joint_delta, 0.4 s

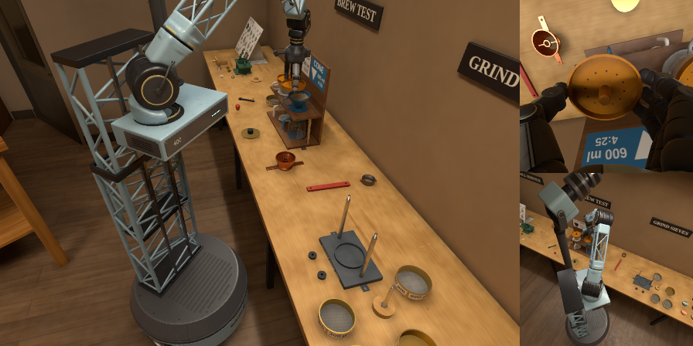R joints -57 44 26 94 -24 48 -25, 239 690 1126, -1 -1 -100, -48 88 0, 109, tips 0 -69 176, 30 55 178, 0 63 178, -30 56 178. Torso joints 708. Base. Camera 782 -644 1738, -37 68 -63, 88 48 0

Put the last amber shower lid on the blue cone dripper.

R489504502490501505508485t500515501i500494500m500492500r500492500 B500500500
